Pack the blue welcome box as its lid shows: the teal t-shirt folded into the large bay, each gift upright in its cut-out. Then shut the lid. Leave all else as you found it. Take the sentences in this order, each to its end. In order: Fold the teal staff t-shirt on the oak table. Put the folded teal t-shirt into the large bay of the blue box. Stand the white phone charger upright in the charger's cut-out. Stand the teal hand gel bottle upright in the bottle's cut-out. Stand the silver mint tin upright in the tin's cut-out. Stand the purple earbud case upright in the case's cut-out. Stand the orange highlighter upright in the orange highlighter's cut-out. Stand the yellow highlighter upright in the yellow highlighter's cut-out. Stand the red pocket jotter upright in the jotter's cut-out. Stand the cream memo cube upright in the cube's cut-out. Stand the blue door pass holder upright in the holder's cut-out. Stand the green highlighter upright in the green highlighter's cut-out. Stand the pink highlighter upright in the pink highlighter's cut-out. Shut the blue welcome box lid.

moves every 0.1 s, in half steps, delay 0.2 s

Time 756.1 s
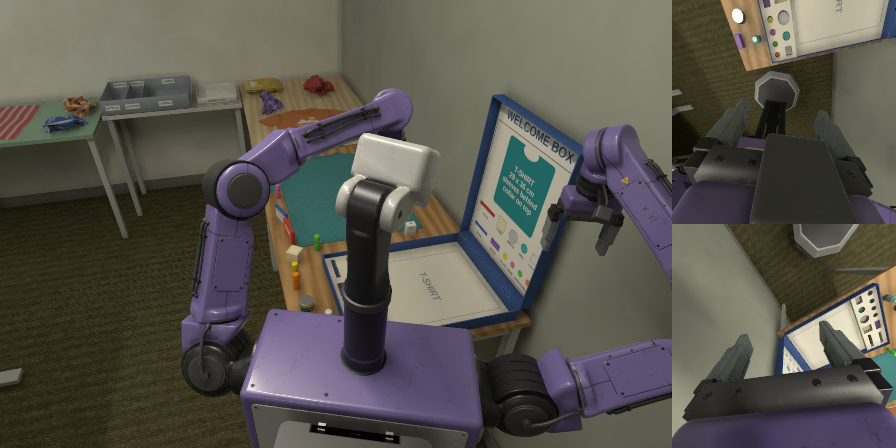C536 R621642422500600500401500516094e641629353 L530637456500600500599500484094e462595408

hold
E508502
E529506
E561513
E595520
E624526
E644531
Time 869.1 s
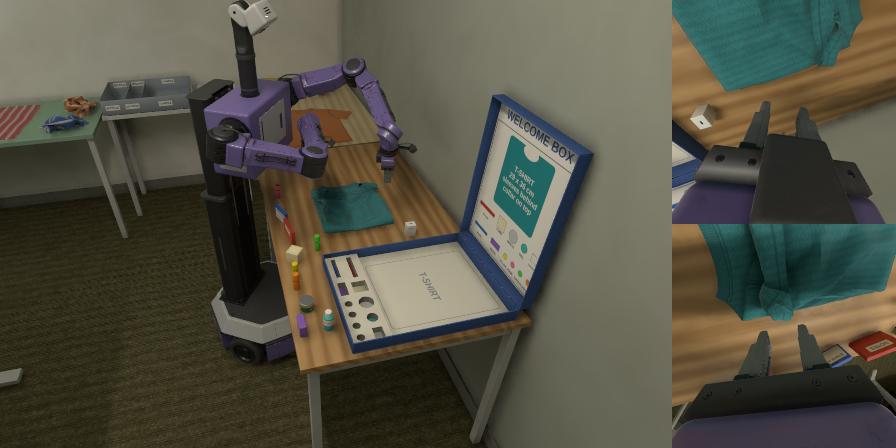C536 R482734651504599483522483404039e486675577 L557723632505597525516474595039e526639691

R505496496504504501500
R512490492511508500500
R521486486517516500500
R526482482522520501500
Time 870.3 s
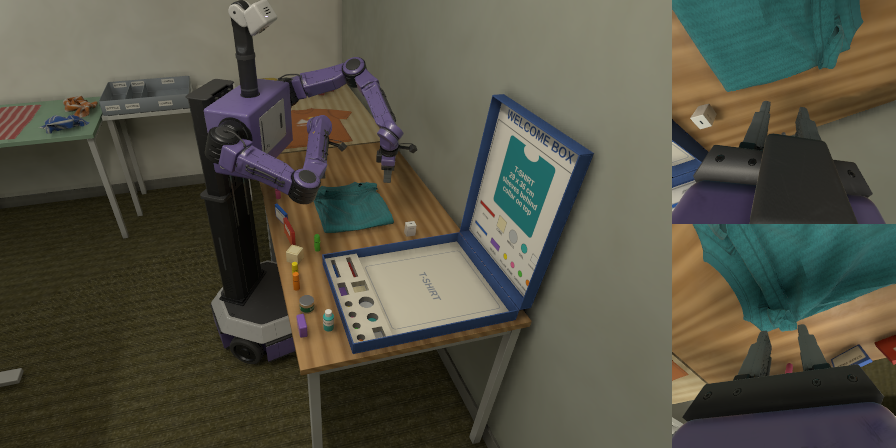C536 R494725644503598518491518402039e478686553 L557723632505597525516474595039e526639691

hold
R506496498504504501500
hold
hold
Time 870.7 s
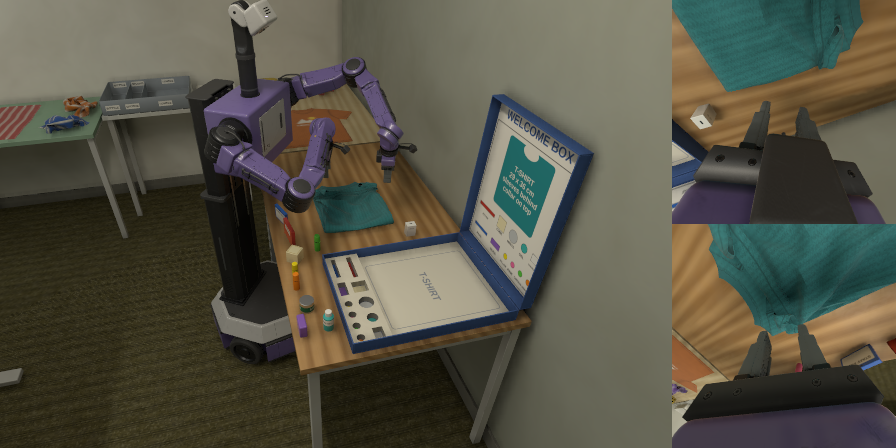C536 R496723642504597525484526405039e475689549 L557723632505597525516474595039e526639691

hold
B499500499
B492500494
B479500483
B463501470
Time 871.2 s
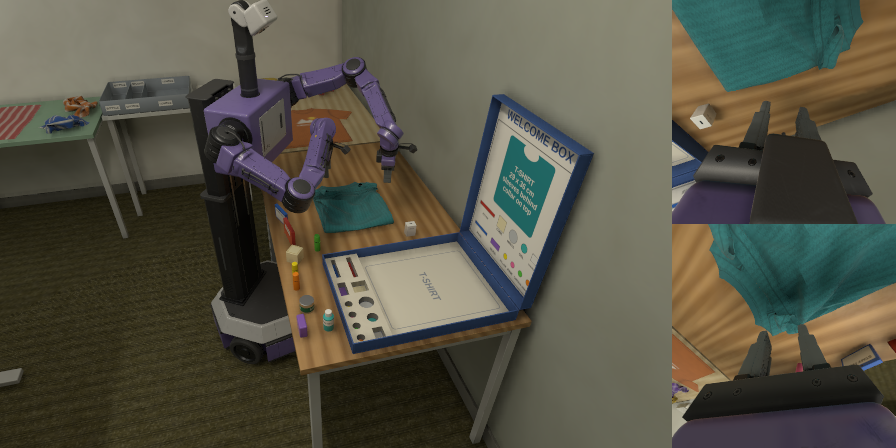C536 R496723642504597526483526405039e474689549 L557723632504597525516474595039e526639691

L491492499 B450502459
R489496500 B442503453
B440503452
L500500500 B442502454
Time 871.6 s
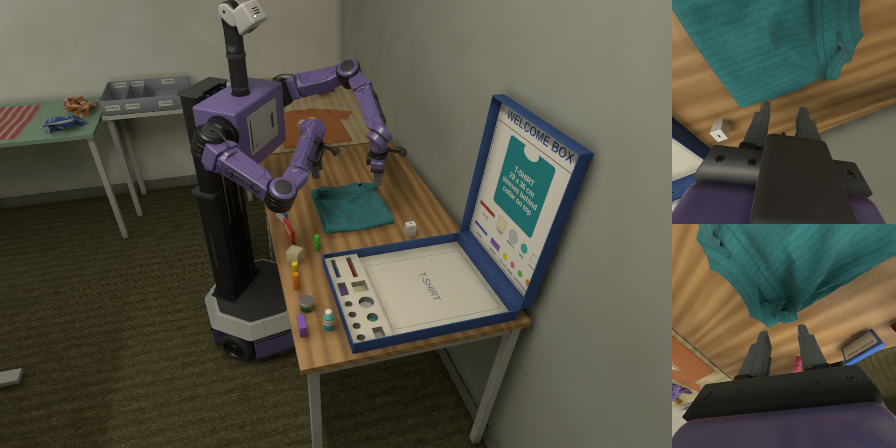C536 R485723641506597525476526406039e456689550 L544723626506597525523474594039e517639688

B449502461
B461501469
L503502501 B476501480
B490500491
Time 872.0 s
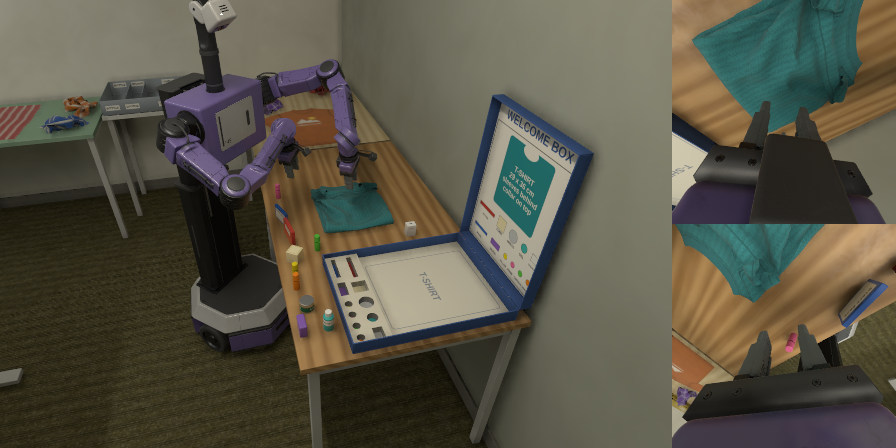C536 R459723642510597524463526411039e416689556 L516723619510597523536474590039e498639683

L509506499501500502500 B499500491
B502500482
B501500467
B500500455
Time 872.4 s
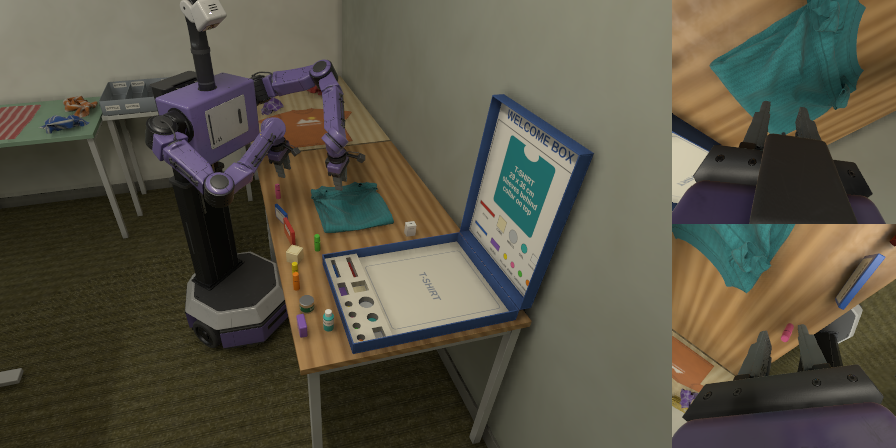C536 R456723642510597524460526412039e411689556 L512723617511597523540474588039e497639680

L493496498 B499500444
R499500498 B500500436
L500502497 B500500428
B500500423
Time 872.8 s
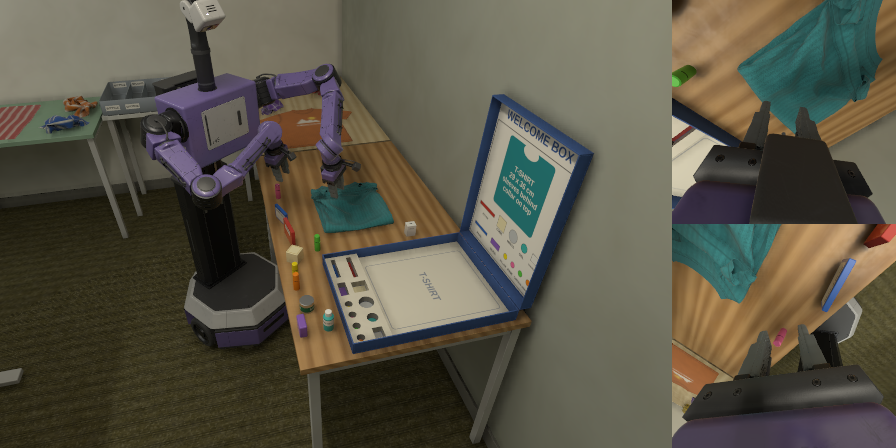C536 R452723632514597522449526418039e395689553 L504723599514597522551474582039e499639662

R499500499 B500500420
B500500419
L497498500 B500500419
B500500421
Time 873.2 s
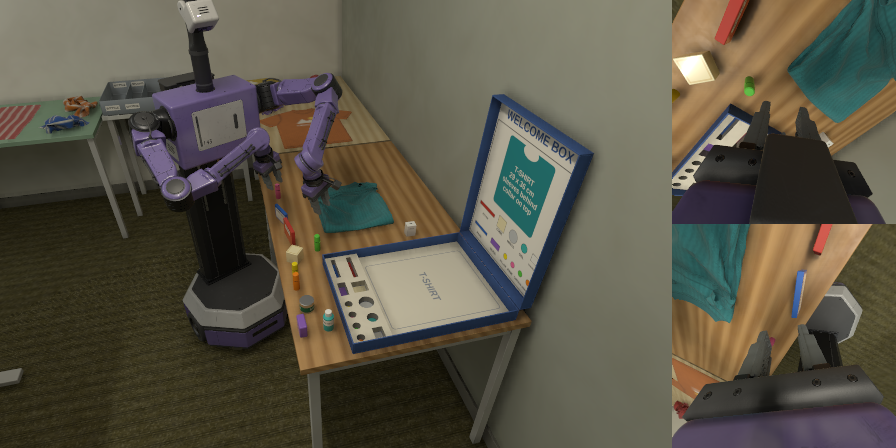C536 R445723616518597519432526432039e370689553 L488723573518597518568474569039e496639635

B500500426
B500500433
B500500442
B500500451
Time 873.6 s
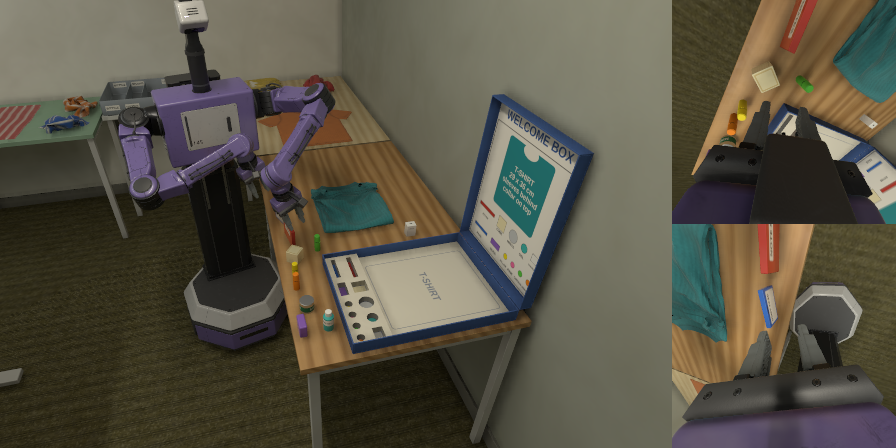C536 R435723605521597515420526446039e352689556 L469723554521597515580474554039e490639616

L504500501 B500500462
B500500475
L504500501 B500500488
R503500503 L503500503
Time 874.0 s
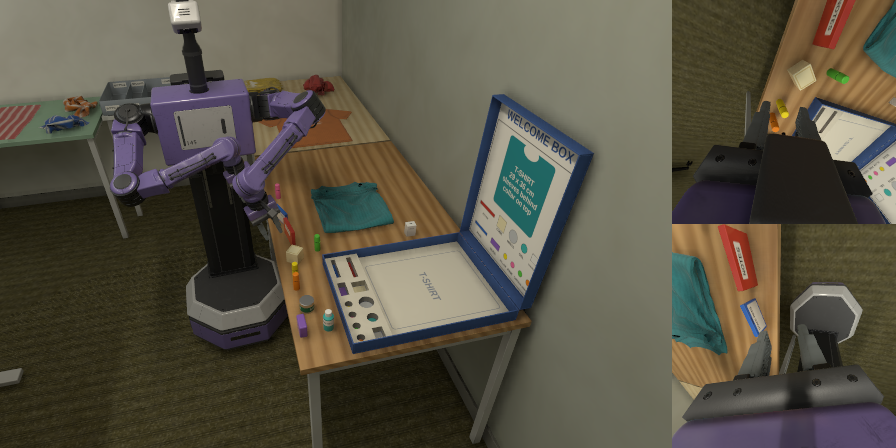C536 R425723597523597511412526460039e336689562 L451723541524597511588474541039e482639599

hold
hold
hold
hold
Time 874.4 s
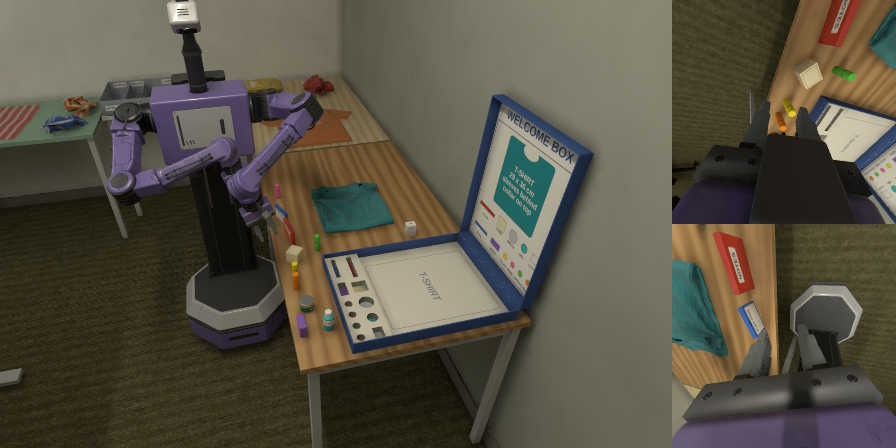C536 R425723597523597511412526461039e336689562 L450723541524597511588474540039e482639599

B501500500
B508500500
B519500500
B531500500
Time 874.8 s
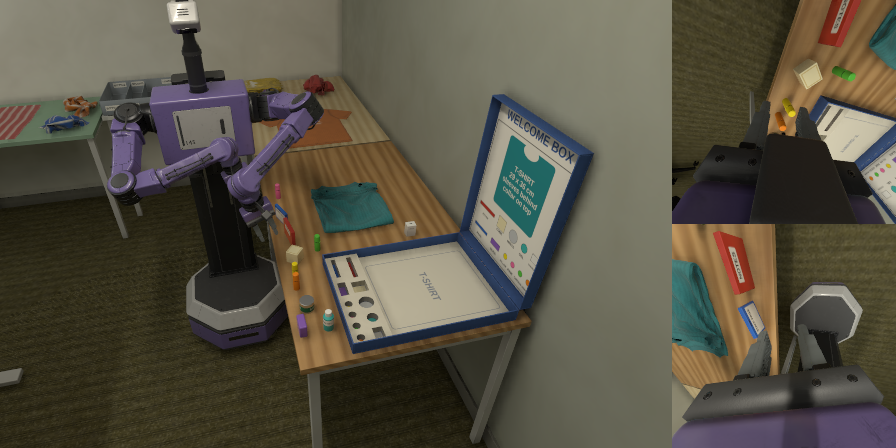C536 R425723597523597511412526461039e336689562 L450723541524597511588474540039e482639599

B542500499
B552500499
B559500499
B564500499
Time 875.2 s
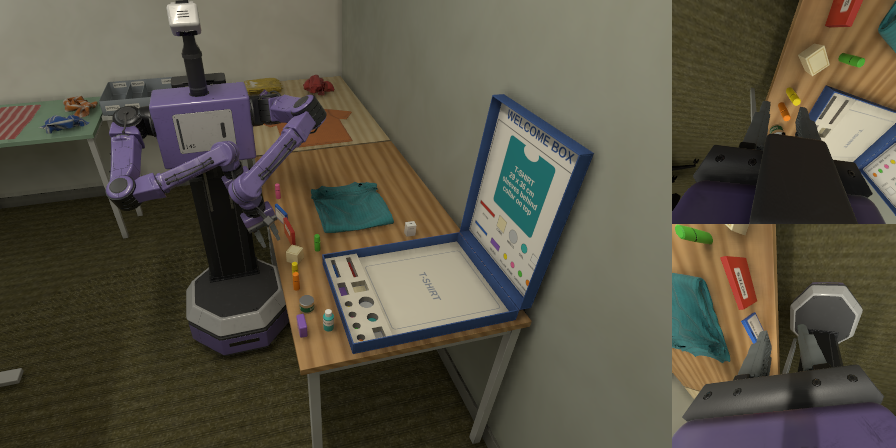C536 R429723583523597511412526461039e340689546 L453723527524597510588474540039e486639582

B568500499
B570500500
B569500500
B565500500
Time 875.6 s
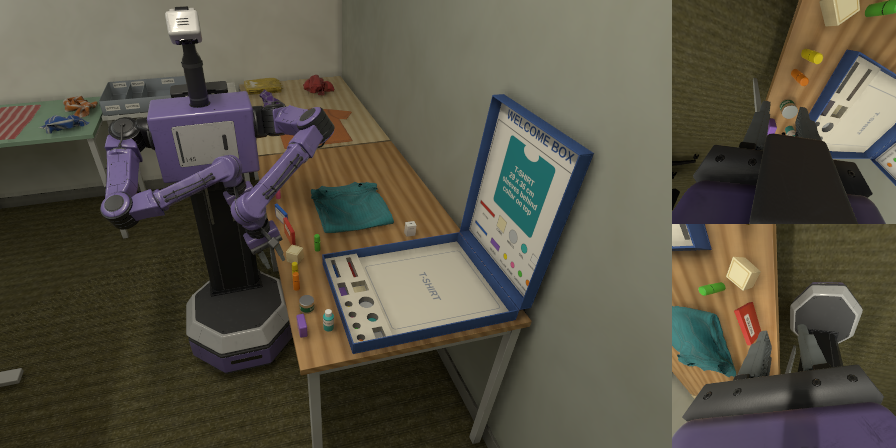C536 R435723557523597511412526461039e346689519 L460723501524597510588474540039e493639555

B559500500
B551500500
B542500500
B531500500
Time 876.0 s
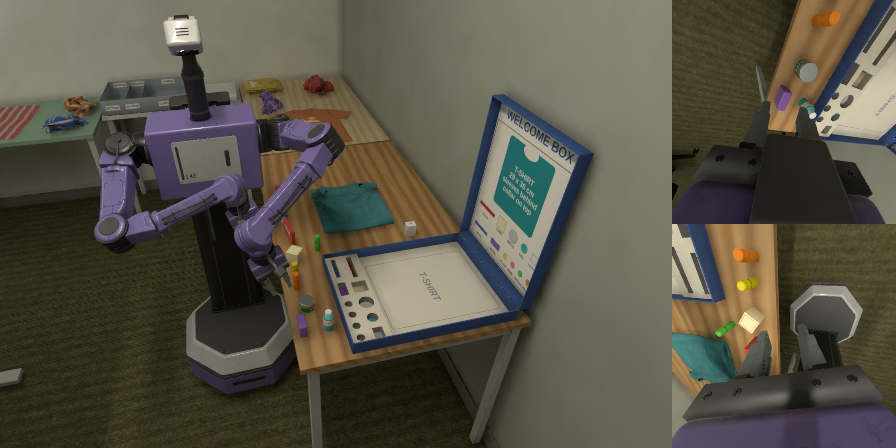C536 R442723531523597511412526461039e352689495 L466723475523597511588474539039e499639531

B520500500
hold
B502500504
B501500511
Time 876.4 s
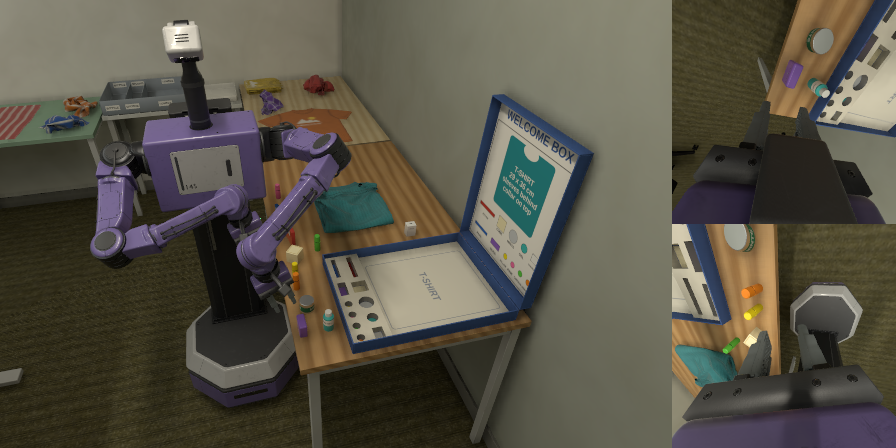C536 R444723519523597511412526461039e355689486 L469723464523597511588474539039e501639522

B503500520
B505500528
L505502497 B507500536
R502500501 B509500543
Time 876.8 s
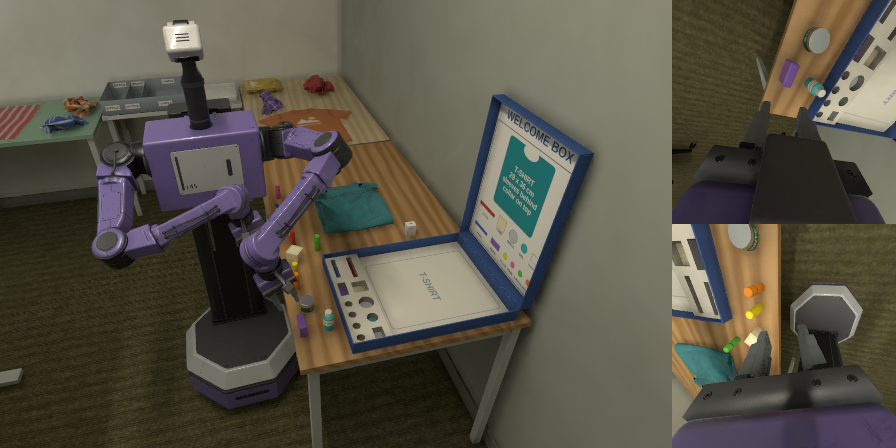C536 R446723521523597512413526458039e360689483 L473723466523597511587474543039e504639526

B509500550
L501500503 B510500556
B512501562
B513501568
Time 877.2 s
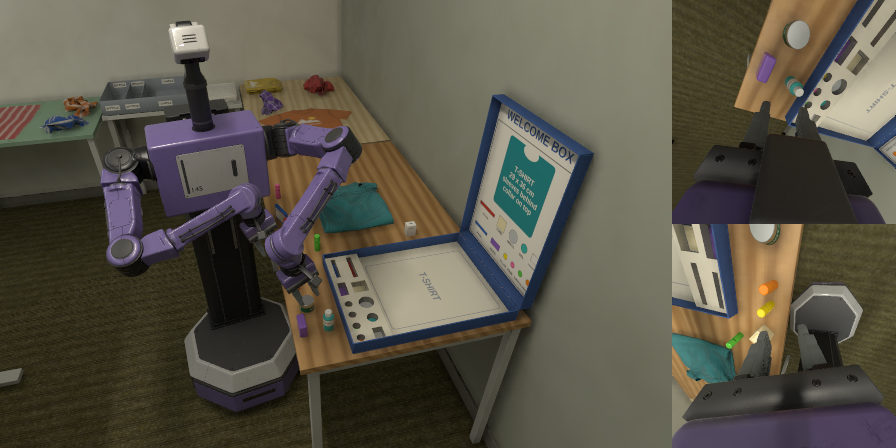C536 R455723524521597515419526447039e375689475 L489723473522597514581474553039e512639538

B514501572
R502500501 B514501576
B515501580
B516501583
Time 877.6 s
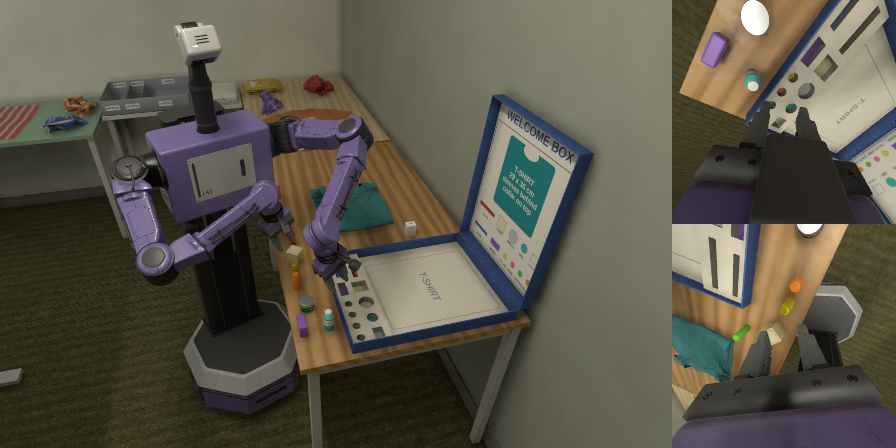C536 R466723530519597518430526434039e393689468 L508723486519597518570474566039e519639551

L500500503 B517501585
B517501587
B516501589
B516502589
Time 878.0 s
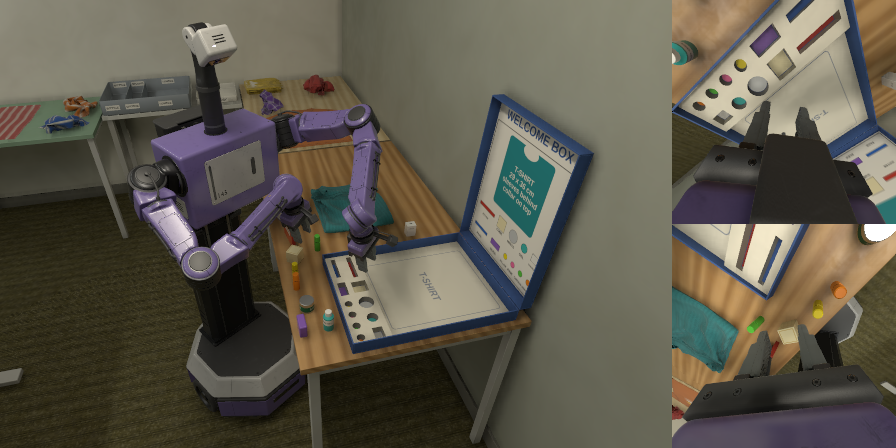C536 R481723543513597522450526418039e431689464 L533723511513597522550474582039e527639580

B517502588
B517502586
R500500500 B516501583
B515501581
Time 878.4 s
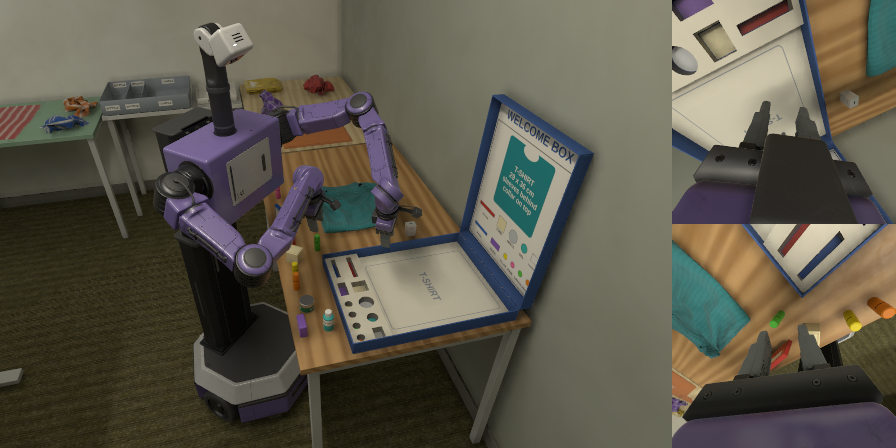C536 R491723558507597525472526407039e462689469 L549723541507597525528474593039e526639606

B515501578
B514501574
B513501569
B512501563
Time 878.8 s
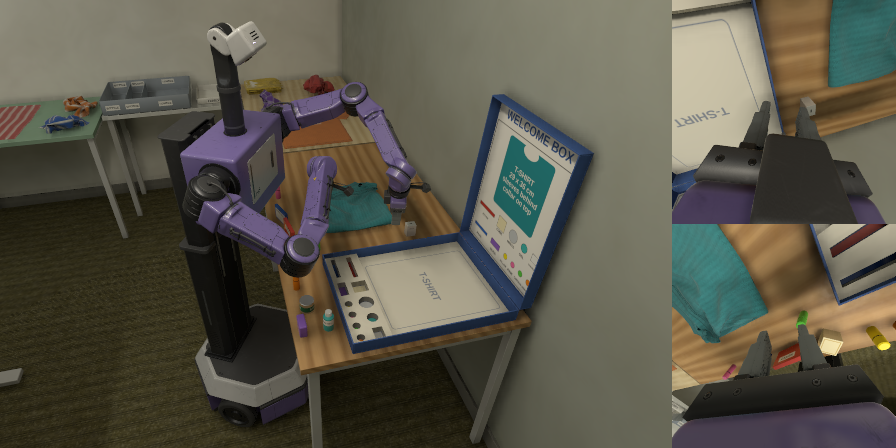C536 R496723572502597526491526404039e483689477 L557723567502597526508474596039e522639623

L500498498 B511501558
B510501551
B508501544
R500500498 B507501537
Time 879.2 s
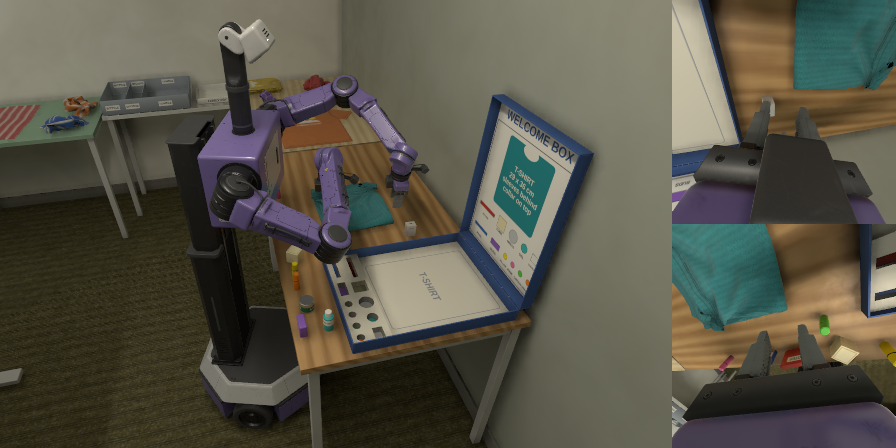C536 R498723587497597525511526404039e506689492 L559723594497597526488474596039e512639643

L500500498 B505501530
B504501522
B503501514
L500498496
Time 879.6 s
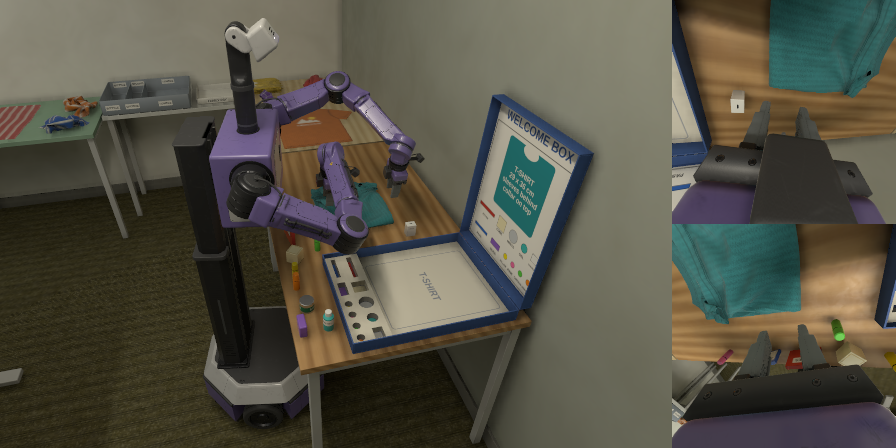C536 R498723593494597525520526406039e514689499 L558723606494597525479474594039e508639650

R500500498 L500500496
hold
hold
hold
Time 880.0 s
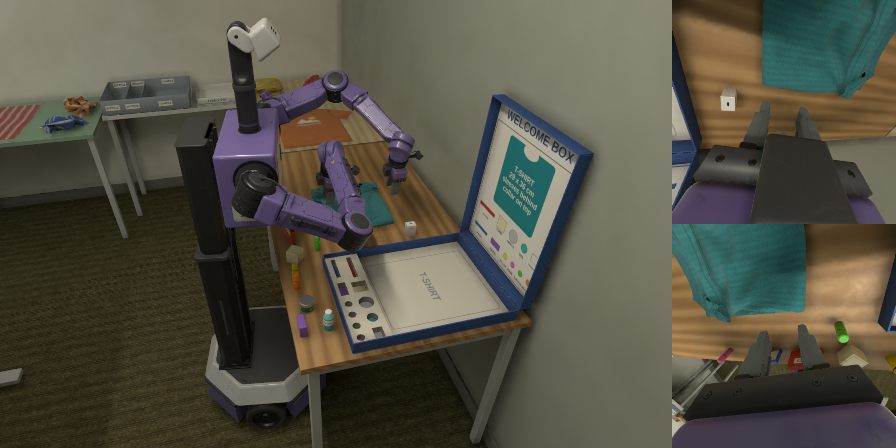C536 R498723595494597525523526406039e516689501 L558723609494597525477474594039e507639651

hold
R500510500498500500503 L500510500 B500500500
R500520500 L500520500498500500503
R500534500496500500500 L498534500496500500500
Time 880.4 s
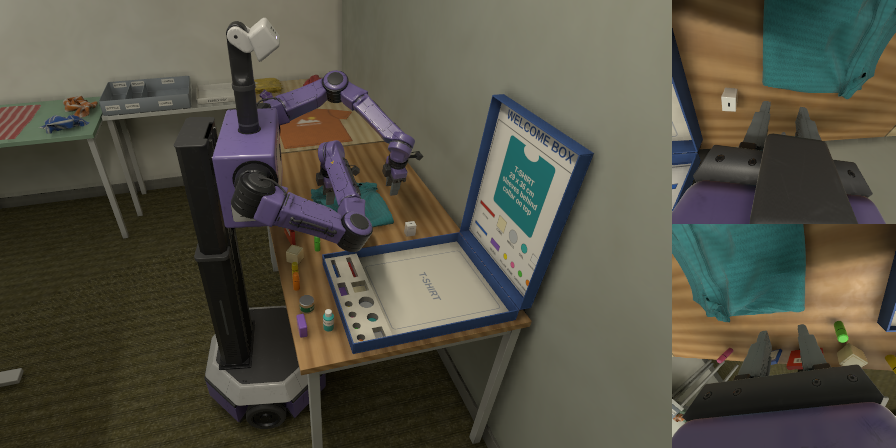C536 R498723595494597525523526406039e516689501 L558723609494597525477474594039e507639651

R502542500496500498500 L498542500494500498500
R502550500494500498500 L498550498494502498500
R502554500494502498504 L498554498494502498504
R502560500494502498500 L498560498494500500500
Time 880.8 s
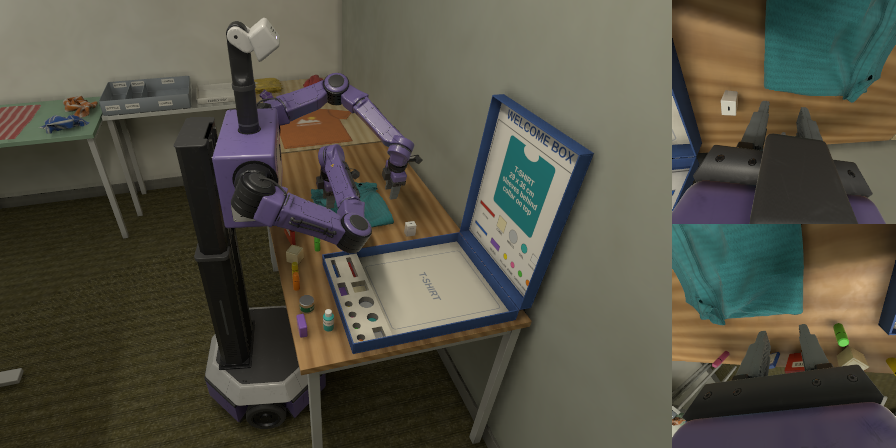C536 R499729595494597523523523405042e515691501 L558729609494597523477477594042e507643652

R502564500494502498503 L498564500494500498503
R502566500494500498500 L498566500492500498500
R500564498494500498500 L498564500492502498500
R502562500494500498500 L498562498
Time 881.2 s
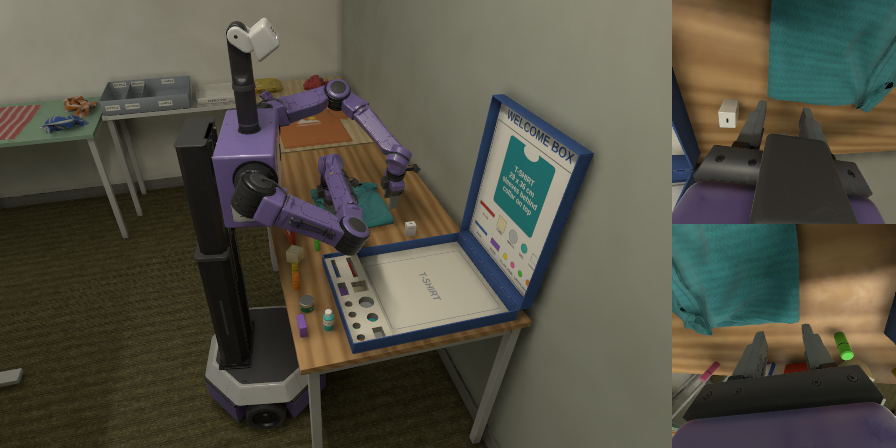C536 R499740595496598519522519404049e513695502 L557740609495598519477480595049e508650653

R500560500494500500500 L498560498494500498500
R502554500 L500554498
R500548498498500500500 L500548500
R500540500 L500540500
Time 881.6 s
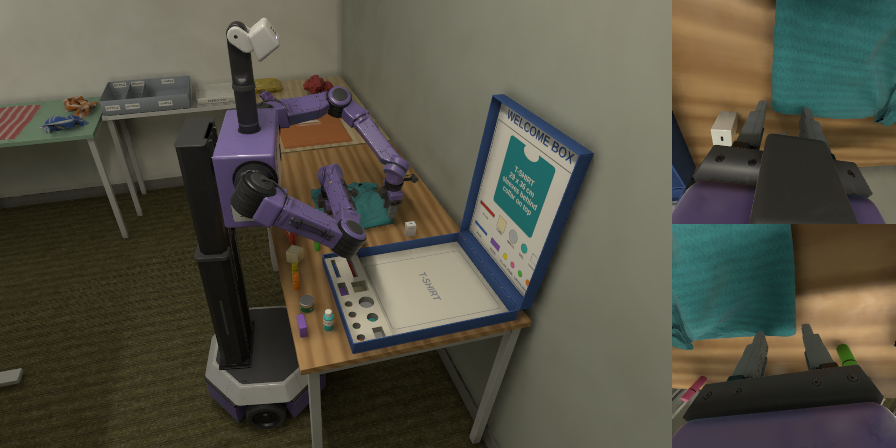C536 R499751595496599515522515404049e511698504 L557751608496599515478484596049e509657653

R498532498 L498532500
R500520500 L500520500
L500508500498500500500
hold
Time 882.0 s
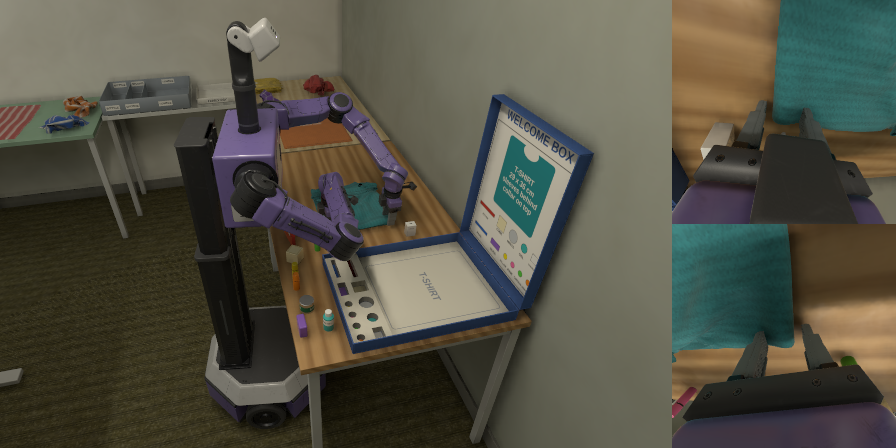C536 R499758595496599515523515404049e509701503 L557758609497599515477485596049e509660652

hold
hold
R500504500498500500500 L500504500
R500508500 L500510500
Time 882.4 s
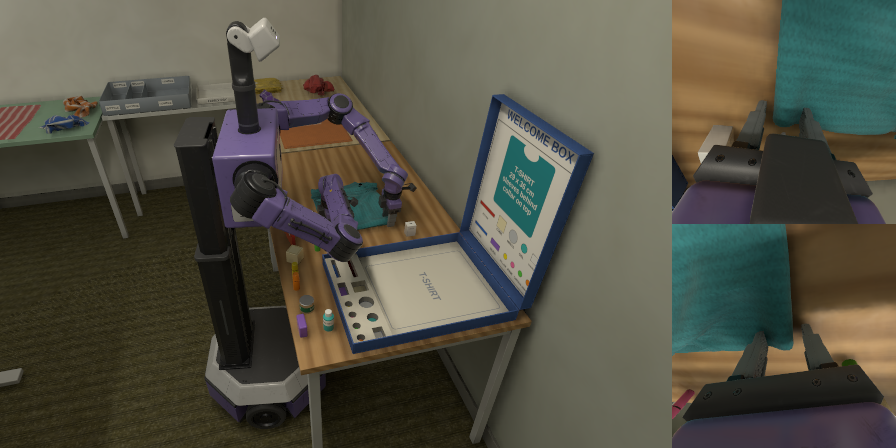C536 R499759595496599515522515404049e509701503 L557759609497599514477486596049e509661652

R500510500 L500512500498500500500
R500510500 L500510500
hold
hold
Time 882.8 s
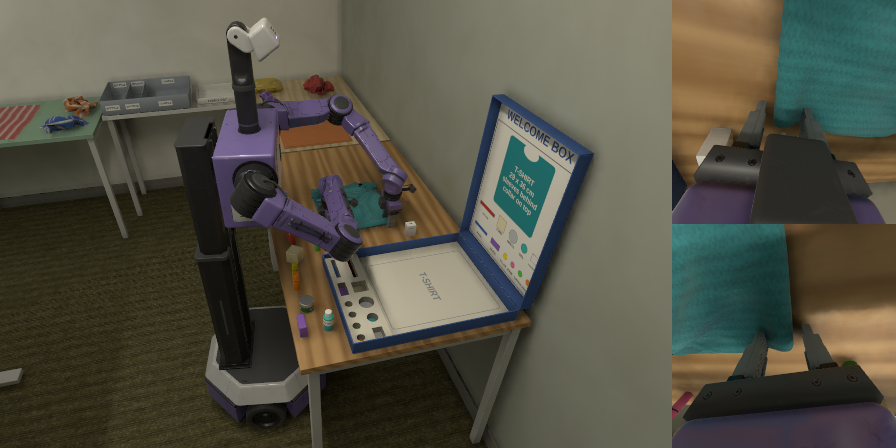C536 R499760595496599514522514404049e509701504 L557760609497599513477486596049e509662652

hold
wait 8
R500502502498500500497 L500502502502500500497
R500502504500500500500 L500504504504500500500
R498502506500500500495 L500504506504500500494
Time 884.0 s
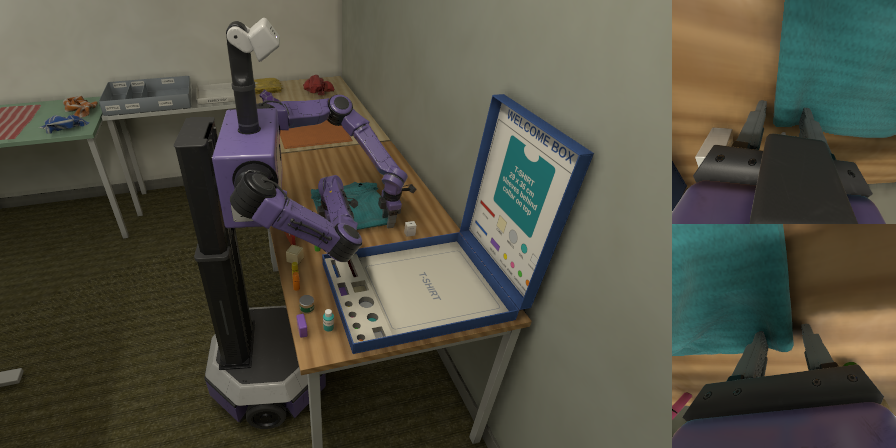C536 R499761595497599514522514404046e509701504 L557760609497599514477486596047e509662652

R498502506502500500491 L500502506504500500492
R498502506504500500500 L500502506504500502500
R500502504504500500494 L500502506504500502493
R500502504506500500500 L500502506506500502500
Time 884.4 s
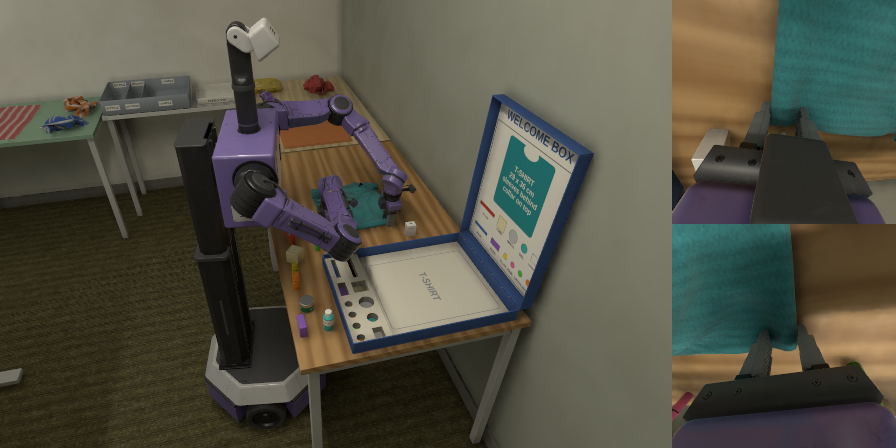C536 R499761596497599515522515404037e509702504 L557760609496599516477483596038e510661651

R500502506504500502497 L498502506506500500497
R498502506506500502500 L498502506506500500500
R498502506506500502494 L498504506506500500494
R498502506508502502500 L499504508508500502500
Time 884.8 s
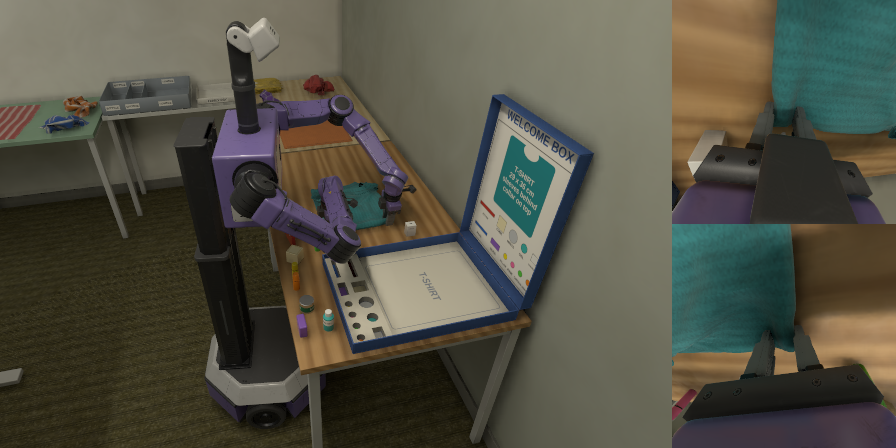C536 R499761597496598518522519404029e508702503 L557760610496598520478480595029e510661650

R500502506508502502496 L499504508510500503496
R499502508510500503500e487518487 L499502508510500503500
R500504506512500503494 L499502508512502503494
R499502508514500503500 L499502508514500503500
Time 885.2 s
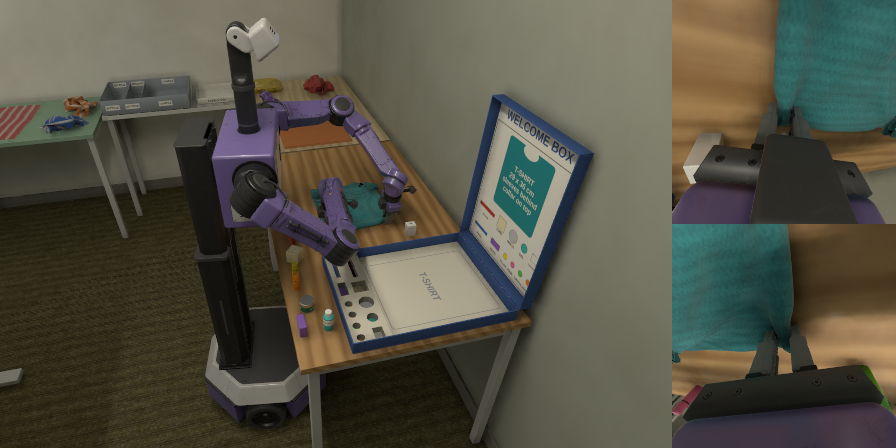C536 R498760598495597523522524405021e507704501 L556760611494597525478474594021e511661648

R500504506514500503495 L501504508514500503495
R500502506512500503500 L502504506510500503500
R500504506510500503500 L499504508
hold
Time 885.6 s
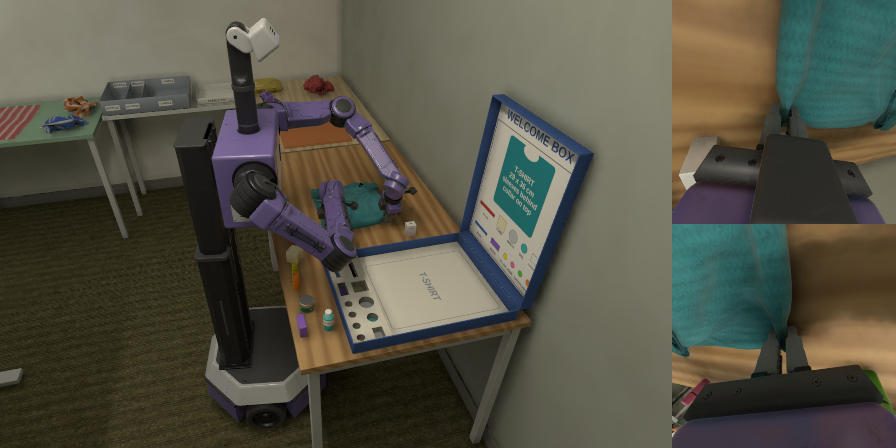C536 R498760599493595531521532408012e504707498 L556760612493594532479467592013e512660644

hold
hold
R500502502500500500494 L502504502500500500493
R500502502500500500494 L502504502500500500493
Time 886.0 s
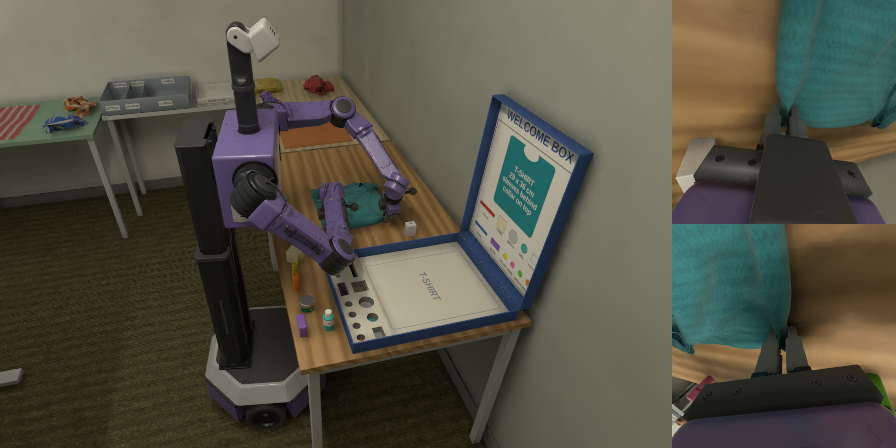C536 R498760599493594533521534408012e504708497 L556760613492594533479466592013e512660644

hold
hold
hold
hold
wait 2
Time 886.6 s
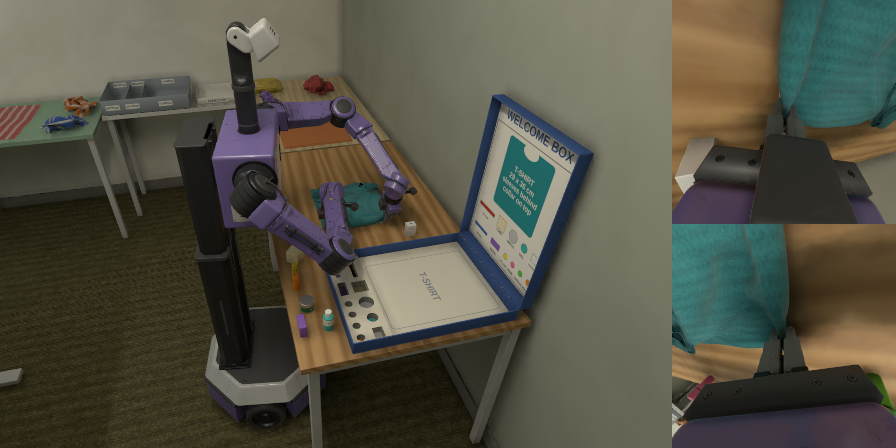C536 R498760600493594534521534408008e504708497 L556760613492594533479466592008e512660644

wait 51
R498498500498500502500 L500498502
R498492502496498502500 L500490504
R498482504 L500484506496500498500
R498478506494500500500 L500478506
R498472506494500498500 L500472506494500498500
R498468508494500498500 L500468506
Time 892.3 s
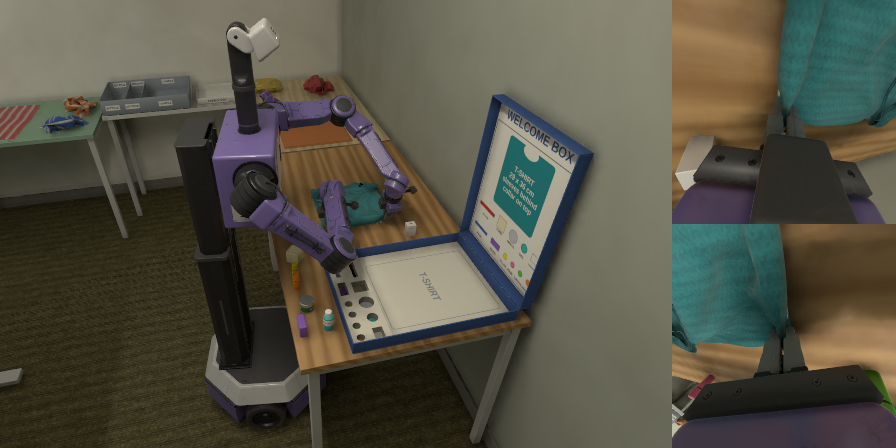C536 R498758600492594532521533408008e505706499 L556758614493594532479467592008e511658646

R498464508494500498500 L500466506494500500500
R497464508494500500500 L499466508494500500500
R497460508494500500500 L499462508494500500500
R497458510494500500500 L497460510494500498500
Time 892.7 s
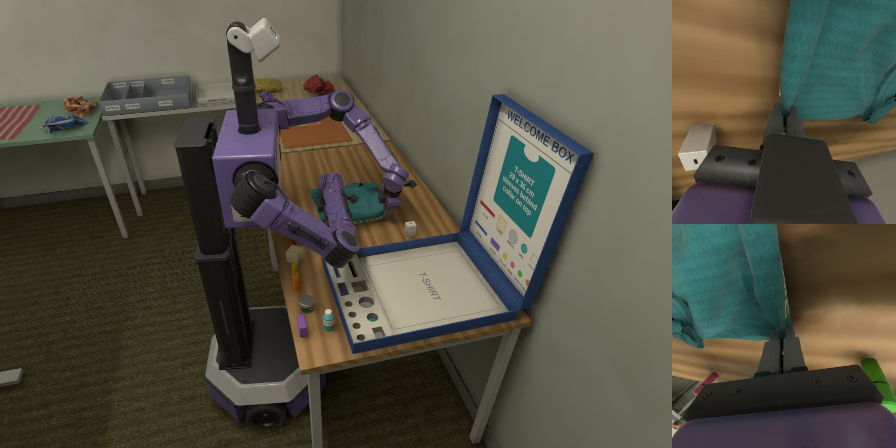C536 R498752601494596529521529407008e508703502 L556753615493595529479470593008e510654650

R495454510492500499500 L498456508494500498500
R497454510492500497500 L497456510492500497500
R497450510492500497500 L499452508492500499500
R497448510492500497500 L499452510492500499500
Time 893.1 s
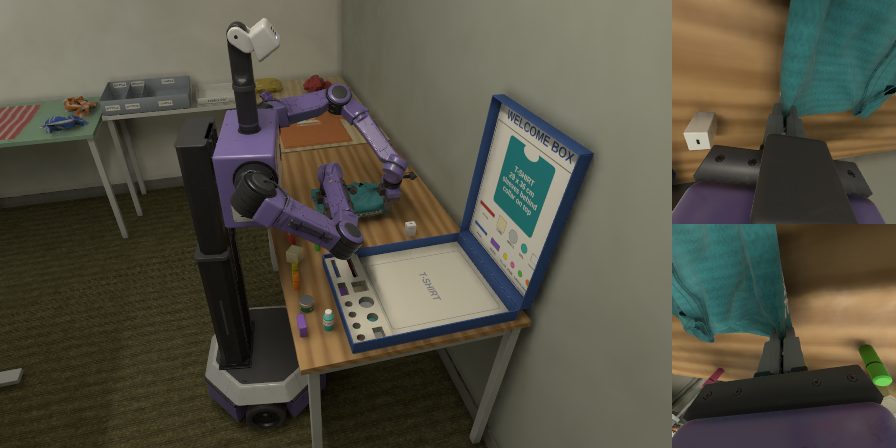C536 R497746602494597525521526406008e510699506 L555746616495596526478474594008e508651654

R495446510492500499500 L497448510492500499500
R495446510490500499500 L497448510492500497500
R497446510490500497500 L497446510490500497500
R497444510490498497500 L499446510490500497500
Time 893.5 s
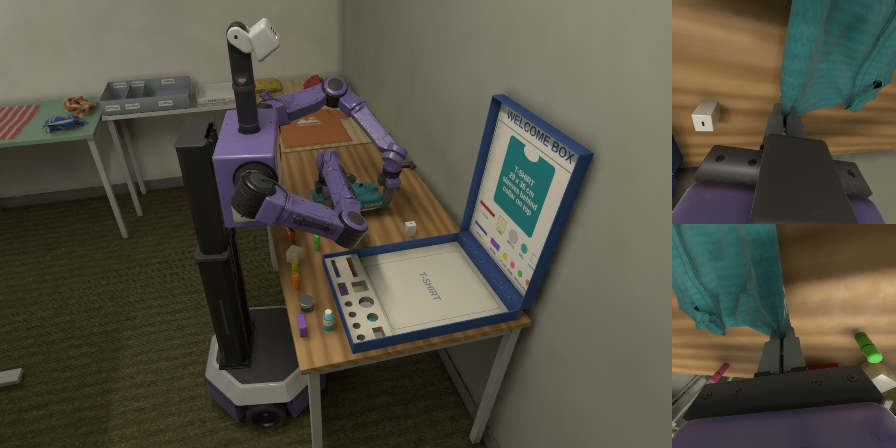C536 R497736605495598520522520405008e514691512 L555736618495598520478479595008e504645661

R499442510490498497500 L499444510490498499500
R499438508490498497500 L499442508492500499500
R500436504490498497500 L499440508492498497500
R502436502490498497500 L501440508490498497500
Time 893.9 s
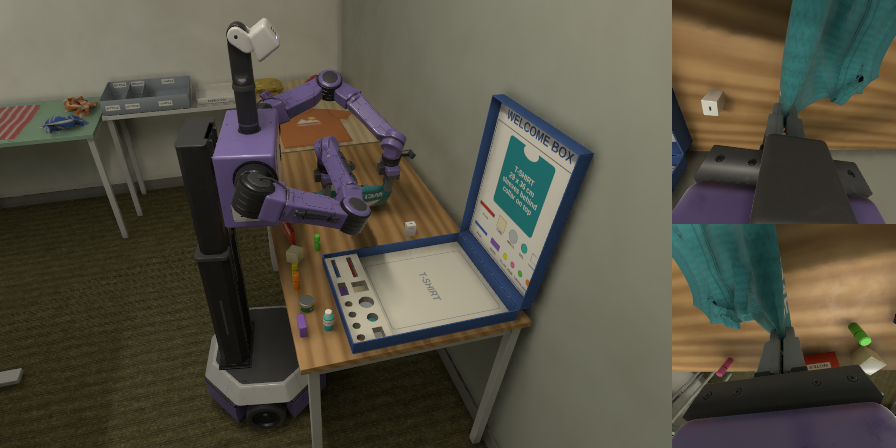C536 R496725606497599514523514404008e517683518 L555727620497599514478485596008e499641666

R502436500490498497500 L502440506490498497500
R504438500490498497500 L504440506490498497500
R504438500490498497500 L502440504492498498500
R504438500490498499500 L502440504492496498500
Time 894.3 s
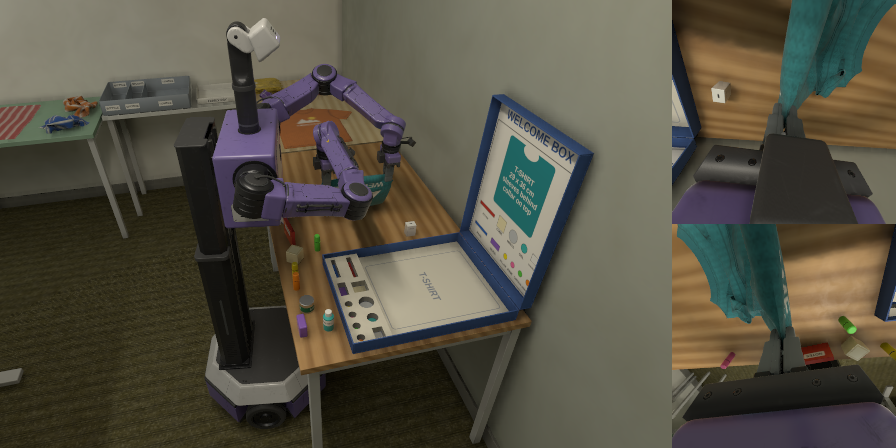C536 R497715607498600509524509403008e518676522 L555717621498600509477491597008e496638669

R502438500490498499500 L502440504492496499500
R504436498490496497500 L504440504490496499500
R504436498490496497500 L504440506490498497500
R506438496490496497500 L504440504490498497500
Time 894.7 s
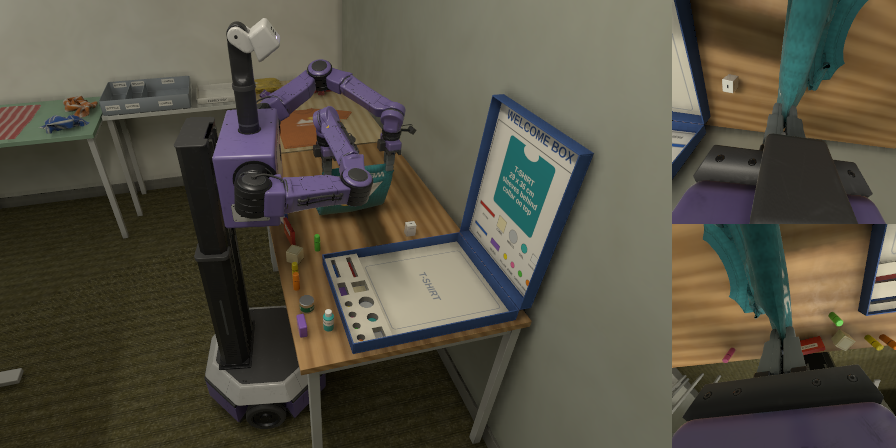C536 R498703607499600502525502403008e518663526 L555705622499600503474496597008e491634672

R506440494490496497500 L504442504492498498500
R509442491490496497500 L504442502492498498500
R511446485492494498500 L504444500492496498500
R513448481492492497500 L506444498492492497500
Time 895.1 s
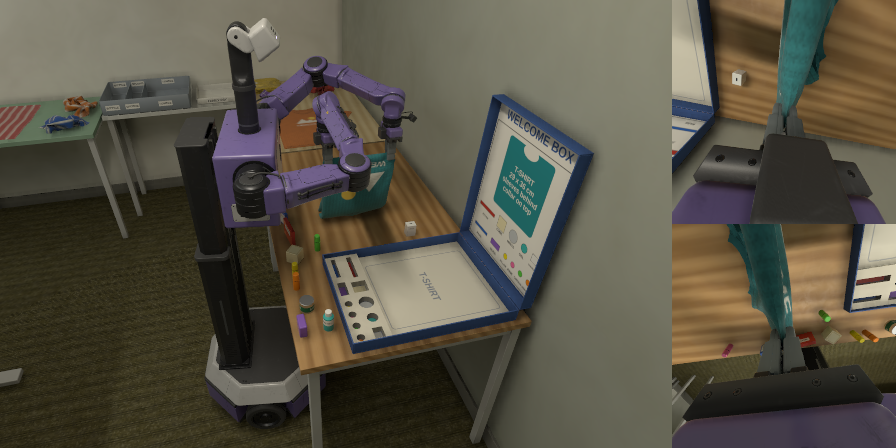C536 R499693606501600497527497404008e517656528 L556696623501600498473502596008e489632674

R515450477492490497500 L508446495492490497500
R516452475492490497500 L510448493492490497500
R516454473494492498500 L510450493492490497500
R516456475494492498500 L510452493492490497500
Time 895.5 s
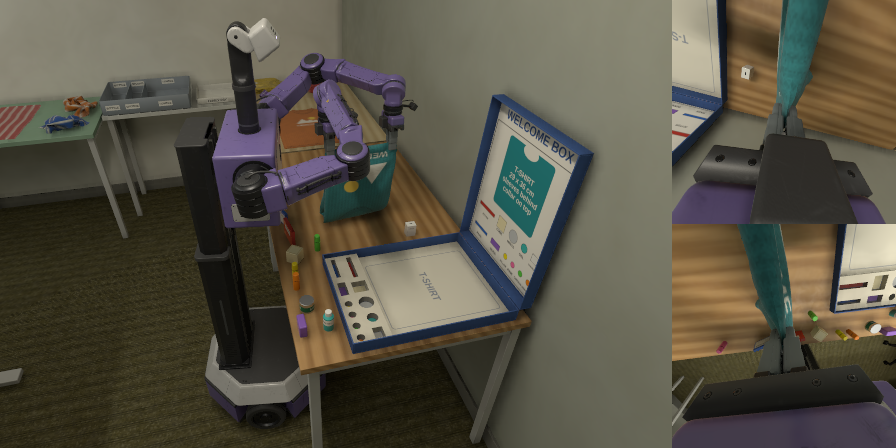C536 R501683603503600491532491406008e516644527 L557685623503600493469508595008e486629674

R516458475494492498500 L508454493492490498500
R513460477492490497500 L508456493494490498500
R513462479494492498500 L508458493494492498500
R511466481494492498500 L508460493494492498500
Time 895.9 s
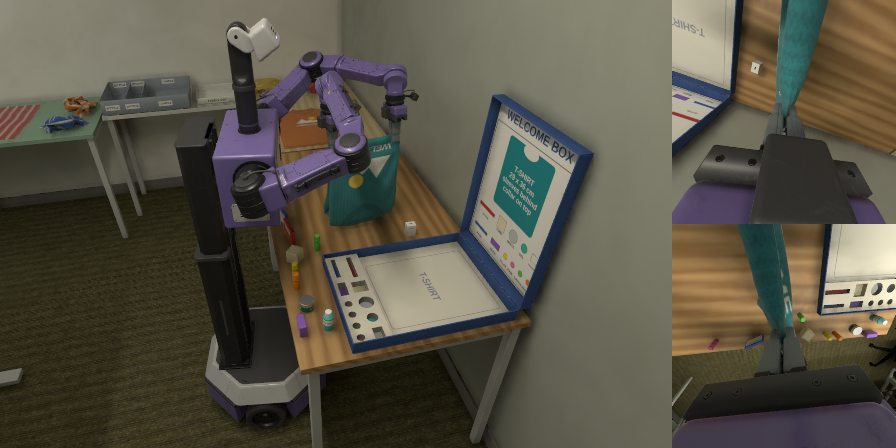C536 R504675598505599488537487408008e515637524 L559676621505599488464513592008e486627673

R511468483496494498500 L506464494494492498500
R509470483494494498500 L506466494496492498500
R509472485496494498500 L506468496496494498500
R509474485496494498500 L506470494496494498500
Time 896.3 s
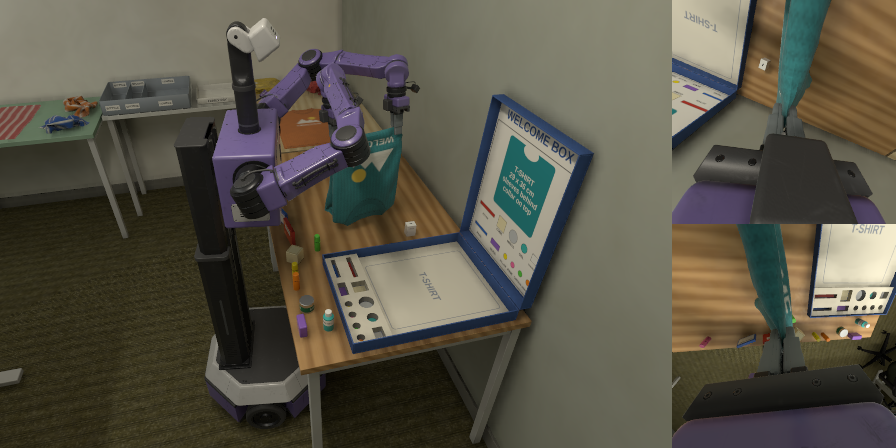C536 R506669595507599485541484410008e514631522 L560669620506599485459516590008e486625672

R509476487 L506474496496494498500
R507480488496496500500 L504480496
R504488492 L502488498
L500494498498498500500
